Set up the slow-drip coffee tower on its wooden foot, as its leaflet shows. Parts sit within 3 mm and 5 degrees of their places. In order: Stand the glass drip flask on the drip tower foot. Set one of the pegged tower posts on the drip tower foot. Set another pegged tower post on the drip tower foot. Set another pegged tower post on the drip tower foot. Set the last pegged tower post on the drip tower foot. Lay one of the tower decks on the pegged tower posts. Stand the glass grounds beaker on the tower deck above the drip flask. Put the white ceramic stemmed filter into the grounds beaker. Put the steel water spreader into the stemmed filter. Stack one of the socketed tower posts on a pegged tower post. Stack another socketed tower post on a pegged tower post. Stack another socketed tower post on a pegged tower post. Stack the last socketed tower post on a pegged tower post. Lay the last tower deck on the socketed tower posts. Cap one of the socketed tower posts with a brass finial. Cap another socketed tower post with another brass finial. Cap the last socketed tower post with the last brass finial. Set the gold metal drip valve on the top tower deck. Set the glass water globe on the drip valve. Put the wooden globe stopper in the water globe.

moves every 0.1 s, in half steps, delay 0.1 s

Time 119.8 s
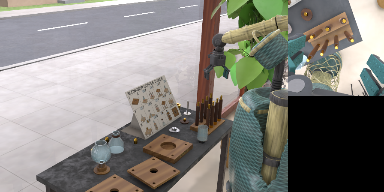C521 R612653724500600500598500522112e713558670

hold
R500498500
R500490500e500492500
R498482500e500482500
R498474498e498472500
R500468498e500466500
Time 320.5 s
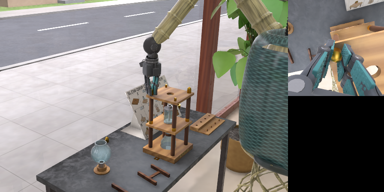C521 R511642634500600500591500541018e592497650

R500504500500498500521
hold
R500502500500500500500
hold
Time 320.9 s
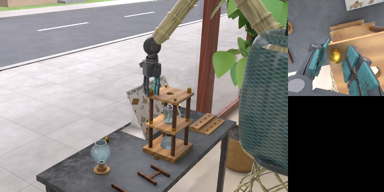C521 R511642634500600500591500542039e592497651

R500494498
R500472498
R500450500
R498444502e532484508
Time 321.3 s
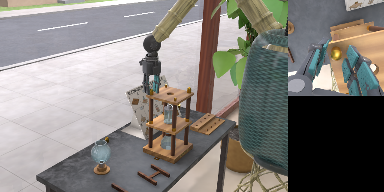C521 R511638634500600500591500542039e594496650

R490452503
R469472512500494500500
R449490521500488500503
R443502523500486498500
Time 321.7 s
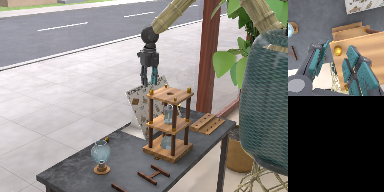C521 R506629636499600500590500544039e598494652

R445510523500486500500e467538524
R453528519500488500500
R459548516500488500500
R455570517500488502500
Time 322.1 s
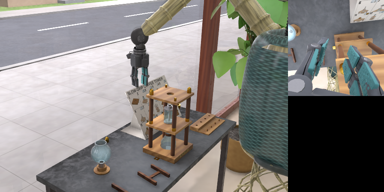C521 R495634641501600500585500553042e590502657

R449584519500486502500e441566519
R447588521500486502500e439574519
R449588523500486502500e441576515
R451588521502486500500e443578513
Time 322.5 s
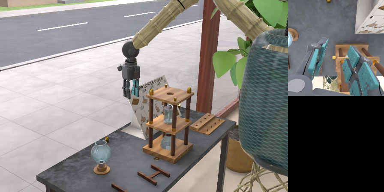C521 R484652645500600499579500562042e577517661

R449588519502486502500e445582511
R447588519500486502500e449584509
R449588521500486502500e451588509
R449588521502486502500e456590506
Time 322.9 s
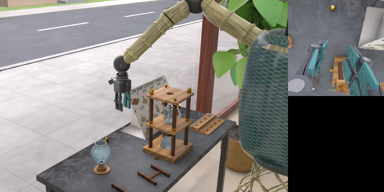C521 R472671650501600499571500570042e565535663

R449590521502486502500
R449588521500486502500
R447588521500486502500
R447590519500486502500
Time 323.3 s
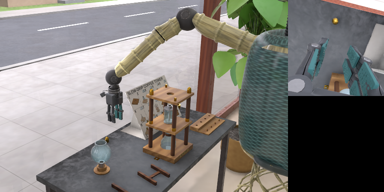C521 R461691655501600499563500577042e556556664

R451586517502488502500e470602490
R459578516e476596491
R469566512e483580489
R484546507e489550489
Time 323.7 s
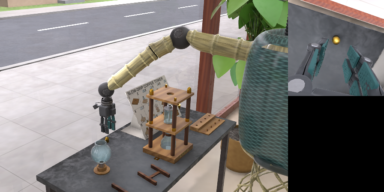C521 R451709659501600500558500581042e549580662

R494528502
R498512500
R500504500
hold
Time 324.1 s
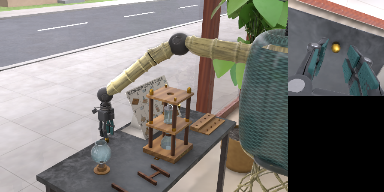C521 R449715659500600500558500581042e547588661

hold
R498514500
R498532500
R498540500
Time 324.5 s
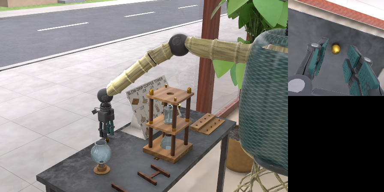C521 R449717659500600500558500581042e547589660

R500536500
R500524500
R502516500
R500506500
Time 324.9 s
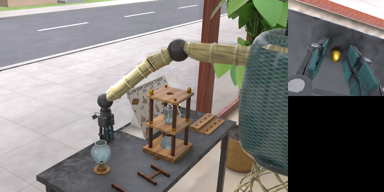C521 R449724660500600500558500581042e546595659

hold
R500498500500500500460
R500500500500500500460
R500500500500500500460
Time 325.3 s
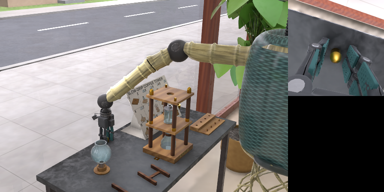C521 R449725660500600500558500581032e546596659

hold
R500494498
R504472492
R509446482
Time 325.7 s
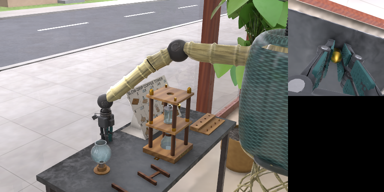C521 R449724659500600500558500581018e546596659

R520426463
R529418446e514404505
R536418438e514402499
R542422434e517400491
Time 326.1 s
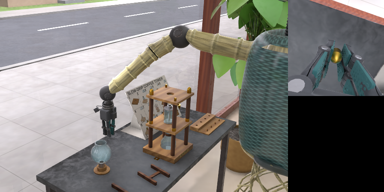C521 R454708650499600501558500581018e547578660

R546422434
R550424437
R554422439
R555424441
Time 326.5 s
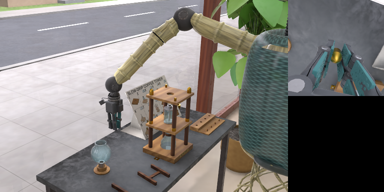C521 R464691637499600501558500581018e551556656

R559422445e535414490
R561424449
R565424456
R568424458
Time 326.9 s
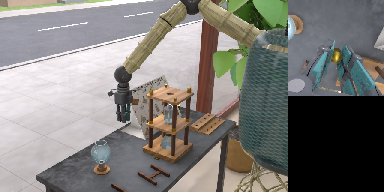C521 R478674625499600501558500581018e559535652

R570422462e554420493
R572422466e560424497
R574424474e564426500
R575424478
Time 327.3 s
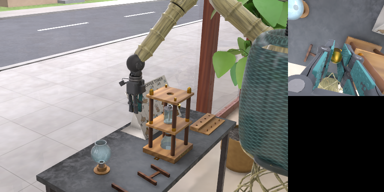C521 R493657617499600501558500581018e571517649

R579426482
R583428487
R589434491e583440513
R592440497
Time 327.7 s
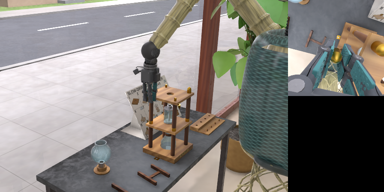C521 R511641614499600501558500581018e587500648

R592452503
R590464505
R576478506e563472516
R558492507
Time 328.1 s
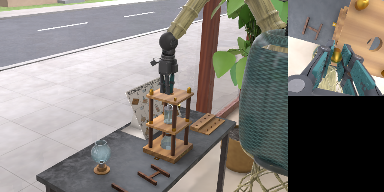C521 R531632615499600500558500581018e605489650

R530510506
R508518502
R498512500500500500500
hold
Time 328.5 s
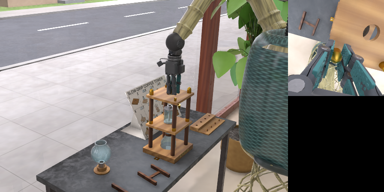C521 R537634616500600500558500581018e610487652

hold
hold
hold
hold
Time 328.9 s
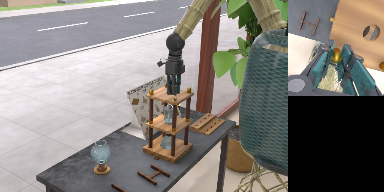C521 R537634616500600500558500581018e609487652

R498500498
hold
R500500500
hold
hold
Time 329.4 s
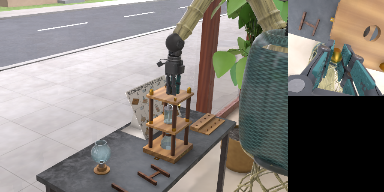C521 R537634616500600500558500581018e609487651

R513504491
R521508485
R517512487
R506516494
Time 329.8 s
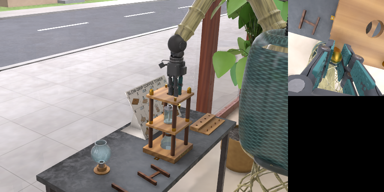C521 R539635614500600500558500581018e609487650

R500520500
R498522500
R500520500e484510503
R502518500e486510503
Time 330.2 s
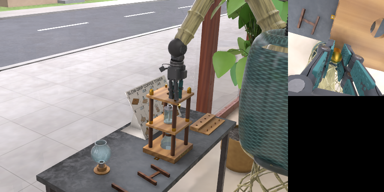C521 R540640614500600500558500581018e606488648

R500510500e492504500
Re496500498
R500500498
hold
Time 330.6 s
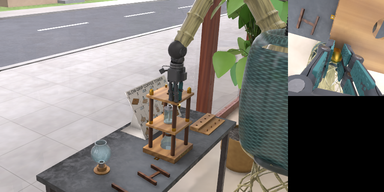C521 R540642614500600500558500581018e604489648

hold
hold
R500500500500500500521
hold
hold
